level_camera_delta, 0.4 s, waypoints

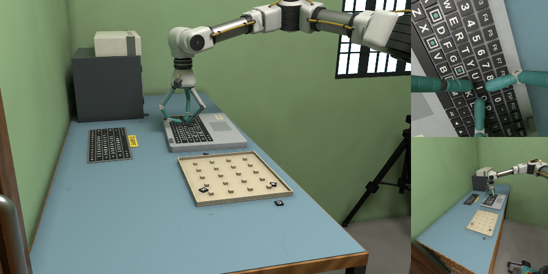R -72 406 1264, 0 100 0, -77 0 64, 21, tips 0 -17 168, 14 8 167, -15 9 168. Base. Camera 415, 0 33 95, 100 0 0

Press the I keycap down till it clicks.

R500500500501502499489t500505500i496498501m505497500 B500500500
